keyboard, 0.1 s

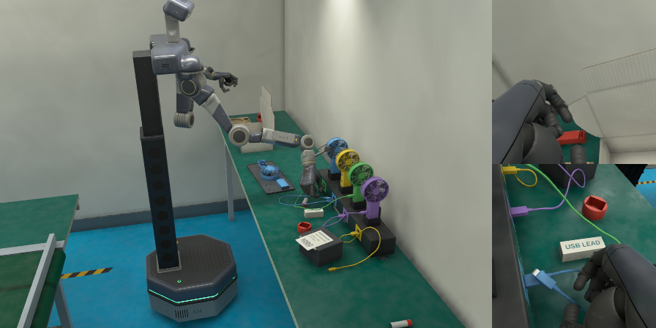R 286 1005 1771, 43 90 -9, -47 14 -87, 8, tips 17 31 106, 18 64 108, 6 43 75, -10 40 66, -22 39 60. L -104 746 2558, 46 88 -7, -77 36 -52, 17, tips 17 -25 106, 17 -70 108, 6 -44 74, -10 -41 66, -21 -39 60. Base. Camera 1051, -2 43 90, 100 4 0

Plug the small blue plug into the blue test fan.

R> d2 f5 s1 L> x1
